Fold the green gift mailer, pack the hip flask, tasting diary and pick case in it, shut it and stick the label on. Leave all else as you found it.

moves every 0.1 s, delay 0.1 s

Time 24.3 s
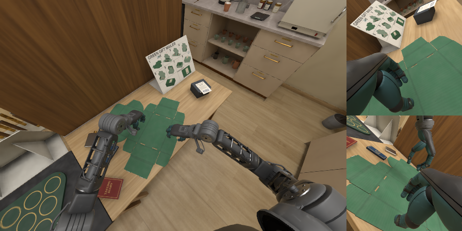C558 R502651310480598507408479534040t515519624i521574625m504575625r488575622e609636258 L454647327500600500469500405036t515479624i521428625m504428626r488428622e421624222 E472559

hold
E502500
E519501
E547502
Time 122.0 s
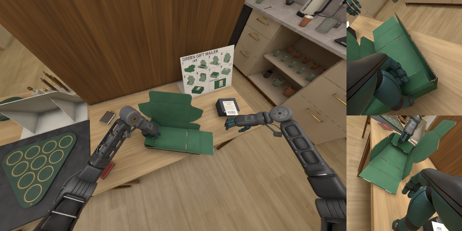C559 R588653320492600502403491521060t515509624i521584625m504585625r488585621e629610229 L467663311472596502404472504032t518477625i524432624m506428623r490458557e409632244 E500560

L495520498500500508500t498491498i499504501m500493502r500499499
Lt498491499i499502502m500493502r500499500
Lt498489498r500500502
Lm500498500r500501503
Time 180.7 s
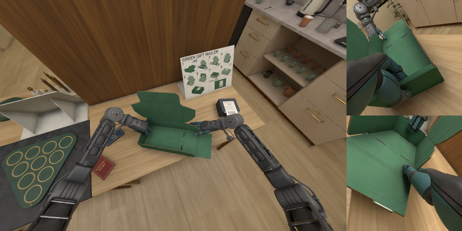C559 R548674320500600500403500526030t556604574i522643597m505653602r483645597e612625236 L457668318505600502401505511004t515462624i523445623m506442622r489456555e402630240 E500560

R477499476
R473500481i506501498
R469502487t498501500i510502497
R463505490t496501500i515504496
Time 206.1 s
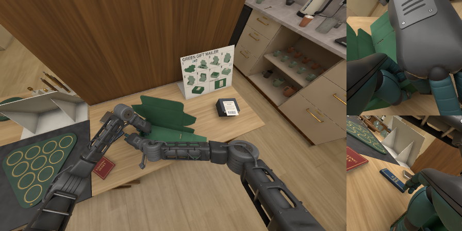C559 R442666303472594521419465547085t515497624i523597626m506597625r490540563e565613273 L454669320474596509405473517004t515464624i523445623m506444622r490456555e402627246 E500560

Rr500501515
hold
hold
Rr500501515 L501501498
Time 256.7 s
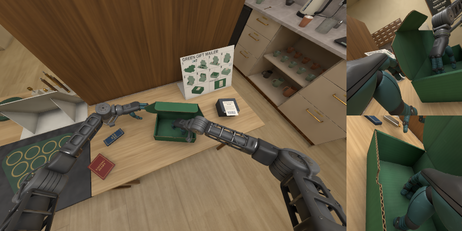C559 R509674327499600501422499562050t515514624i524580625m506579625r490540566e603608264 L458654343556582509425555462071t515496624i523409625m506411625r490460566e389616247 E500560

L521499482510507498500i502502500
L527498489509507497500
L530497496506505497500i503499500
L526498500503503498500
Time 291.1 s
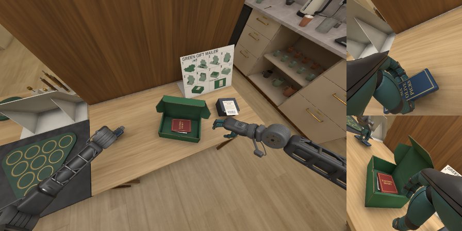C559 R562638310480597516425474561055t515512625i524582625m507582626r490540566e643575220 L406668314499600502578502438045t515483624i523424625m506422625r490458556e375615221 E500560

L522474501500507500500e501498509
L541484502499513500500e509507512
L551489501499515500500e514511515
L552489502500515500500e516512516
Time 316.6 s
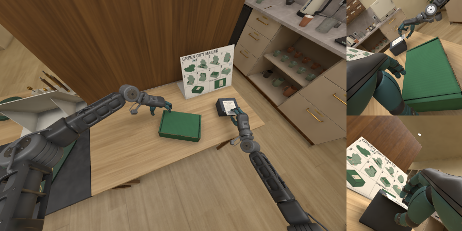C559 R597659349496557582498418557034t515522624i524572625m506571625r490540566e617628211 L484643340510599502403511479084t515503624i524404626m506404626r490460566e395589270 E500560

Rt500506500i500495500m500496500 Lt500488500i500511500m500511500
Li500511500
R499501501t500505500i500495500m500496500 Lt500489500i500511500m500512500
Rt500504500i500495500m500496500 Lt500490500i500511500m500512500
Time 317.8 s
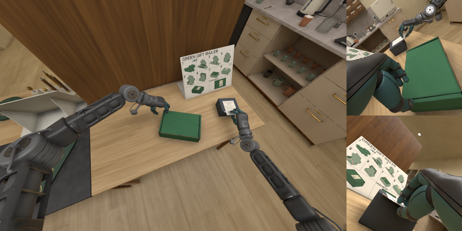C559 R597659350496558582498418557007t515536625i524556626m506559625r490540566e619625213 L484643340510599502403511479033t515477624i524429625m506429625r490460565e395589270 E500560

R500500501t500500499m500495500 Lm500497501r500500501
R500499501t500504499i499497499m500499500
R500497500t501517494i499490497m499494496r500500498 Lt500501500
R500493498t503528488i497485494m499489493r500500497
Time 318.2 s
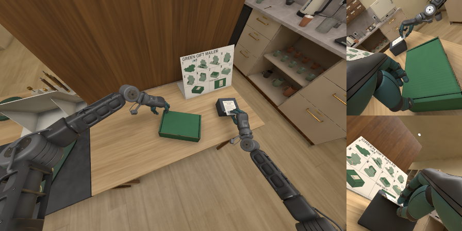C559 R597658351496557582498418557004t515536624i523555626m506555626r490540566e619625213 L484643340510599502403511479035t515478625i524428625m506428625r490460566e395590270 E500560

R500488495t504531485i496482492m499485491
R500484490t504527486i495481491r500500497
R500479486t504524488r500500497
R500474486
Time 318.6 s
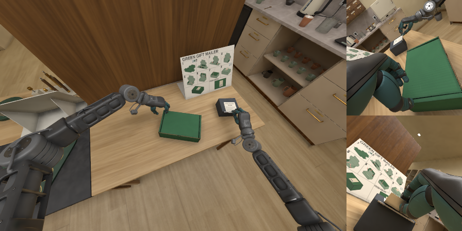C559 R597653348496558582498418558000t514544622i523553625m503553624r490541562e620625208 L484643340510599502403511479035t515478625i524428625m506428625r490460566e395589270 E500560

R490473489501500500500r500500497
R476475492503502500500
R462479495504504500500
R453481497504504499500t503525487r500501497
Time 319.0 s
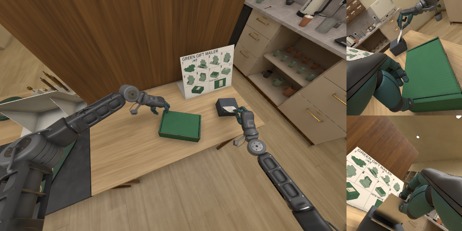C559 R592643344497556583499417556000t515543623i525552625m503553624r490541559e622623205 L484643340511599502403511479035t515478625i524428625m506428625r490460566e395590270 E500560

R449483498504504499500
R449483498504505500500
R449487494504505500500i494482491r500501499
R448494489504504500500
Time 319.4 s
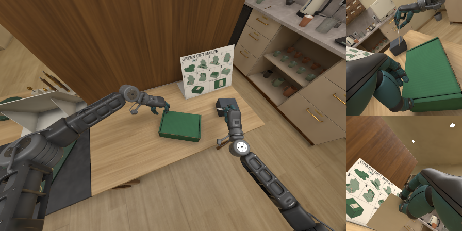C559 R569634342504551586503414551000t515543622i525552625m503553624r490542556e613631211 L484643340510599502403511479035t515478625i524428625m506428625r490460566e395589270 E500560

R448499486504503500500
R448501485503503500500
R448501485503503500500
R448500485503502499500i494481490m502486492r500501500
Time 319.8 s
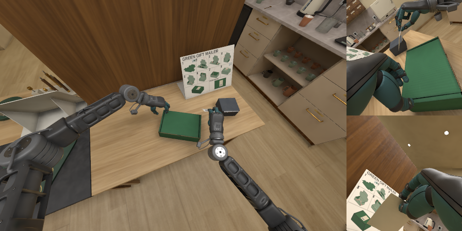C559 R549633337509547588505412547000t515543623i525552625m503553624r490542556e601639211 L484643340510599502403511479035t515478625i524428625m506428625r490460566e395589270 E500560

R449501485503502499500
R451502486503503500500
R455504487t502524488m499489494
R460507488
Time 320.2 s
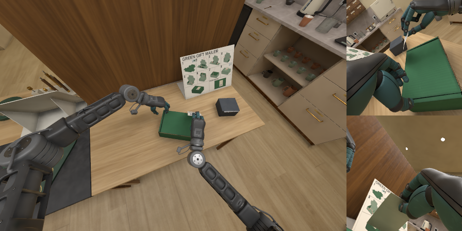C559 R525634329513543590507410542000t516543622i523552625m507553624r490543556e581646212 L484643340510599502403511479035t515478625i524428625m506428625r490460566e395589270 E500560

R473507492
R488503497
hold
hold
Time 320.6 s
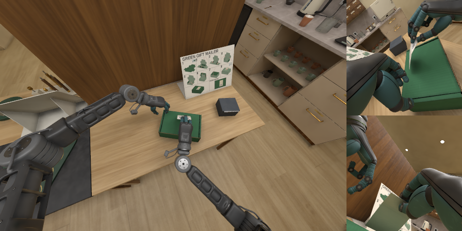C559 R515636327513542590507409542000t515543623i523552625m508553624r490543556e576647212 L483643340510599502403511479035t515478625i524428625m506428625r490460566e395589270 E500560

hold
hold
R503507502500503501500
R504513504500506502500e497500508
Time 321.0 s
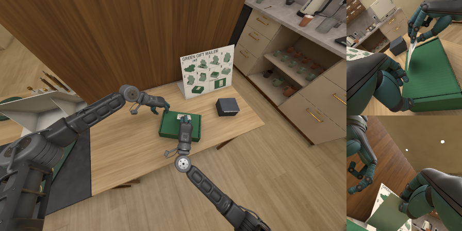C559 R516636327514543589507410542000t515543623i523552625m508553624r490543556e575647212 L484643340510599502403511479035t515478625i524428625m506428625r490460566e395590270 E500560

R502514500e500500507
R500512495e502500499 L504500501
R499512490e501500495 L523500500500503499500
R499511490e501500495 L543500500500506499500
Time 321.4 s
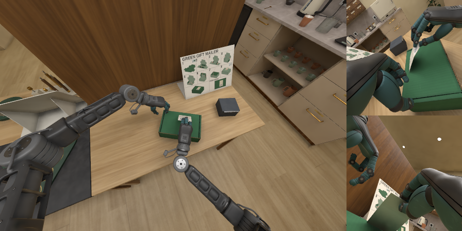C559 R516642326517543589510410541000t515543623i523552625m508553624r490543556e576647212 L485643340511599502403511479035t515479625i524428625m506428625r490460566e398590272 E500560

R500511493500501500500e501500496 L554499502500507499500
R500511494 L555498503500507499500
R499512494 L554499502500507498500
R499512494 L552501500500507498500
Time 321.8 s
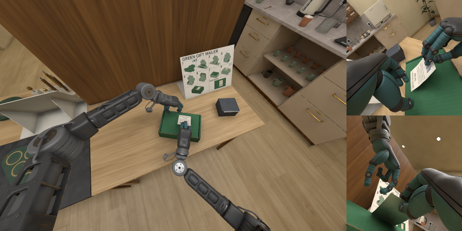C559 R516646323518543589511410541000t515543623i523552625m508553624r490543556e576647211 L508643341513599500401512490035t515479625i524428625m506428625r490460566e416592280 E500560

R500511496 L545507499501505499500
R500511497 L536512498501503500500
R499511497 L529518497e527504502
R499510497 L525519496
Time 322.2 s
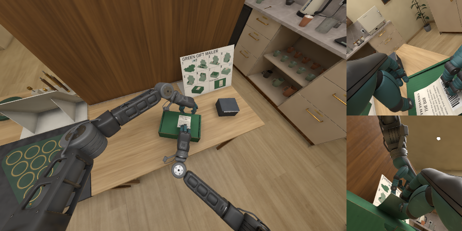C559 R516651321518543589511410541000t515543623i523552625m508553624r490543556e576647210 L525646341514599500401514497035t515479625i524428625m506428625r490460566e429594282 E500560

L515512498
R500502499
hold
hold
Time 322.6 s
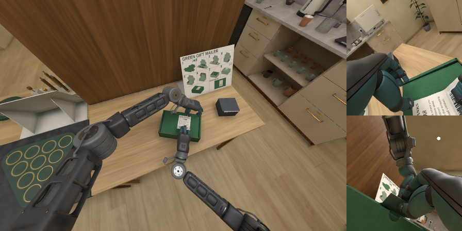C559 R516653320518543589511410541000t515543622i523552625m508553624r490543556e576647210 L532651340514599500401514497035t515479625i524428625m506428625r490460566e436595282 E500560

hold
hold
L500507499
Rt503523489i495480490 L501514499
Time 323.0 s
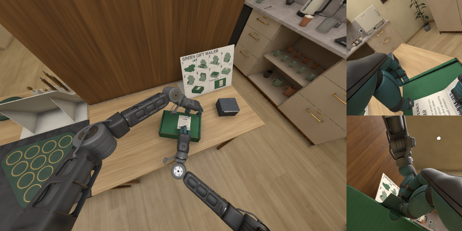C559 R516653320518543589511410541000t515543622i523552625m508553624r490543556e576647210 L531651340514599500401514497035t515479625i524428625m506428625r490460566e436595282 E500560

L501516499
L500513500
R499500500 L497509501
L493509500
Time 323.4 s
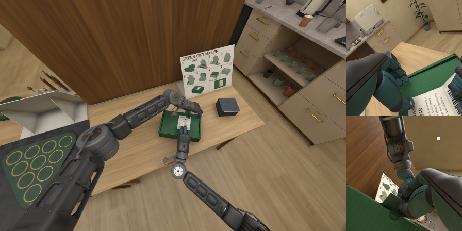C559 R516653320518543589511410541000t516543623i524552625m508553624r490543556e576647210 L532655340514599500401514497035t516478624i524428625m506428625r490460566e437597281 E500560

L485508501
L477507502t497503501
L472506503t496508502
L472506501t496511502e479501497
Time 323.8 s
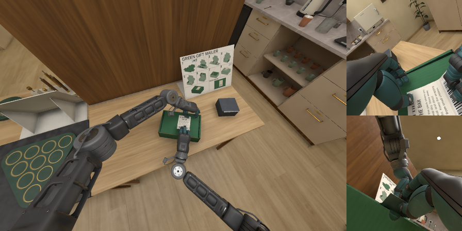C559 R516653320518543589511410541000t516543623i524552625m508553624r490543556e576647210 L526656341514599500401514497027t517470623i524428625m506428625r490460566e431598280 E500560

R500500500 L478506495t496512502
R500500501 L484506489500500500500t497514502
L489507481t498514502
R500500501 L494507478t501515502
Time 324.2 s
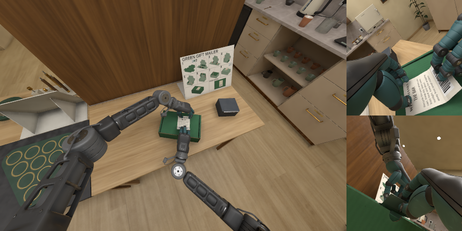C559 R516654321518543589511410541000t516543623i524551625m508553624r490543556e576647210 L518656338514599501401514497030t511473623i524428625m506428625r490460566e423598279 E500560

L502508482t503515502
L510509488t506513501
L515511491t509511501
Rt504524489m497487493 L515513492t512505501
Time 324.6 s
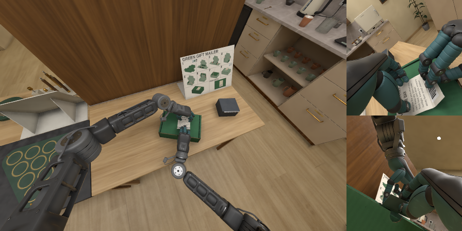C559 R516654321518543589511410541000t515543623i524550625m508554625r490543556e576647210 L521655334514599501401514497043t506486624i524428625m506428625r490460566e423598278 E500560

L509514492t514498501
Lt517490502
R500501499 Lt519485502
Lt520481501
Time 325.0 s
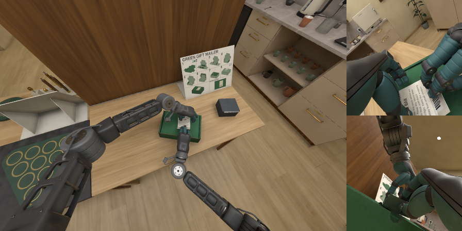C559 R516654321518543589511410541000t515543623i524550625m509554625r490543556e576647210 L524656333512599502401512497053t505496623i524428625m506428625r490460566e425598279 E500560

Rt505524488 Lt520479500
Lt519477499
Lt513481498
Lt509484498
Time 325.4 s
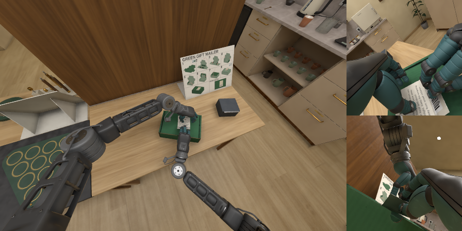C559 R516654321518543589511410541000t515543623i524550625m509554625r490543556e576647210 L523656333512599501401512497040t518483625i524428625m506428625r490460566e425598279 E500560

L504511495498498497500t508485498
L505509498499493497500t507486498
L508508499499493497500t506486498
Rt506524488i494481489m496487492 L512508498499496498500t503488498e507502501
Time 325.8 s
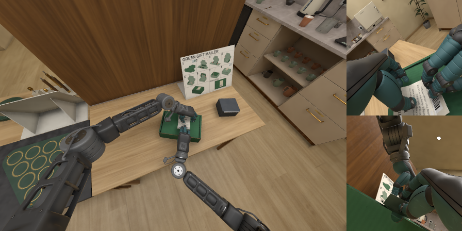C559 R516654321518543589511410542000t515543623i524551625m509554625r490543556e576647210 L523656334512599502401512492035t521478625i524428625m506428625r490460566e424598279 E500560

L516507498t500494499e511500502
L515505498t498501500
Ri495482490m504489494 L514504498t496504501
L514504498t495506502
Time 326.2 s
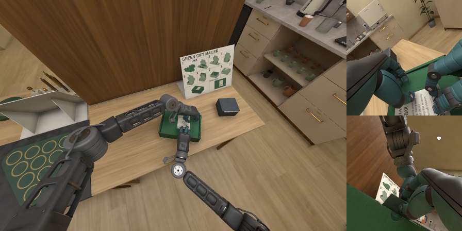C559 R516654321518543589511410542000t515541623i524550624m501553624r490543556e576647210 L529656334513599501402513489024t522467622i524428625m506428625r490460566e429597280 E500560

L511505498t494507502
L504507498t494507501
L500510499t494505501
L497511499t493505501
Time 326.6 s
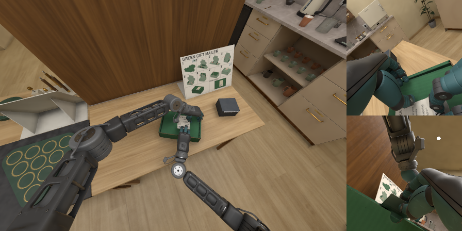C559 R516653321518543589511410541000t515542623i522551625m504553624r490543556e576647210 L533656334513599501402514489031t519474624i524428625m506428625r490460566e431597281 E500560

L496512499t493506501
Rt505524488i496480489m501488493 Lt492507501
Lt491509501
Lt490510501
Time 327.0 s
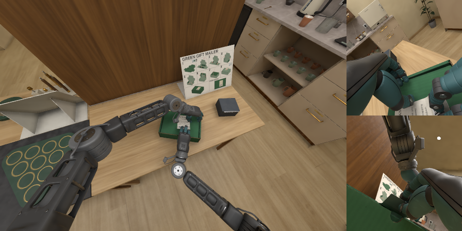C559 R516654321518543589511410541000t515542623i522551625m505553624r490543556e576647210 L533656334514599501402514488030t519473623i524428625m506428625r490460566e431597280 E500560

Lt490511501
L496509499501501499500t489512501
Rt504524489 L495505499501503499500t489512501
L492504500500503500500t489513501
